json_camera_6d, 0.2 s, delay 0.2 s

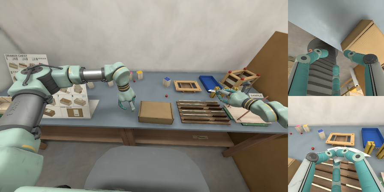R 479 -26 617, -25 -40 88, 82 41 41, 2, tips 0 -9 145, 8 4 145, -7 6 146. L -85 71 592, 11 74 66, 46 -63 63, 44, tips 0 30 146, 26 -15 146, -26 -15 146. Base. Head 3 45. Camera 631, 0 -71 -71
{"right": {"position": [0.479, -0.026, 0.617], "rotation": [0.522, -0.824, -0.221, 0.815, 0.406, 0.413], "gripper": 0.002, "thumb": [0.000, -0.009, 0.145], "index": [0.008, 0.004, 0.145], "middle": [-0.007, 0.006, 0.146]}, "left": {"position": [-0.085, 0.071, 0.592], "rotation": [-0.882, -0.237, 0.407, 0.459, -0.629, 0.628], "gripper": 0.044, "thumb": [0.000, 0.030, 0.146], "index": [0.026, -0.015, 0.146], "middle": [-0.026, -0.015, 0.146]}, "base": [0.000, 0.000, 0.000], "head": [0.051, 0.781]}

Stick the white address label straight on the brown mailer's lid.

{"right": {"position": [0.392, 0.000, 0.598], "rotation": [0.500, -0.860, -0.101, 0.704, 0.336, 0.625], "gripper": 0.000, "thumb": [0.000, -0.008, 0.145], "index": [0.007, 0.004, 0.145], "middle": [-0.004, 0.003, 0.145]}, "left": {"position": [-0.047, 0.003, 0.671], "rotation": [-0.981, 0.004, 0.193, 0.122, -0.764, 0.634], "gripper": 0.044, "thumb": [0.000, 0.030, 0.146], "index": [0.026, -0.015, 0.146], "middle": [-0.026, -0.015, 0.146]}, "base": [0.000, 0.000, 0.000], "head": [0.049, 0.781]}
